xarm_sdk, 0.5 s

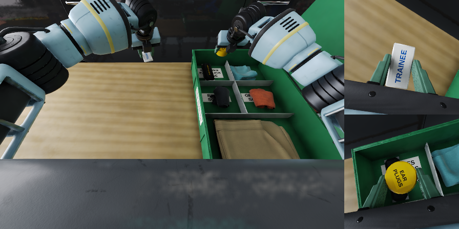R 751 -248 175, 58 -3 -81, -3 -100 1, 52. L 705 119 185, 43 14 -89, 31 -95 0, 39. Base. Head 0 58. Camera 163 -1 518, 53 0 -85, 0 -100 0
right.set_servo_cartesian([750.7, -248.1, 175.5, 179.4, -35.7, -1.5])
right.set_gripper_position(404)
left.set_servo_cartesian([705.0, 118.8, 185.2, 180.0, -26.8, 17.8])
left.set_gripper_position(303)
base.move(0.0, 0.0, 0.0)
head.move(0.1, 57.9)

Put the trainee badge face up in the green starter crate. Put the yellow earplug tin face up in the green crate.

right.set_servo_cartesian([750.8, -247.4, 175.9, 179.3, -35.7, -1.5])
right.set_gripper_position(376)
left.set_servo_cartesian([705.4, 119.9, 184.9, 179.9, -26.8, 17.8])
left.set_gripper_position(274)
base.move(9.1, -48.3, 1.7)
